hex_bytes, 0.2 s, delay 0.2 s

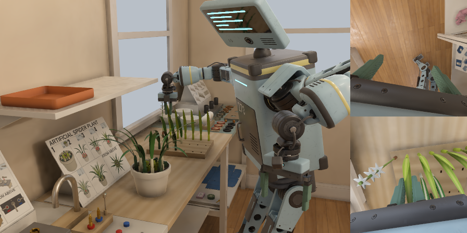R -48 487 2050, 1 100 4, 98 0 -19, 15. L 292 459 886, 1 100 -2, -71 2 71, 110. Base. Camera 686, 0 24 97, 100 2 0

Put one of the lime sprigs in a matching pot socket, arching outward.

7FA8047F1800800800EB9800800800800800800000800800800
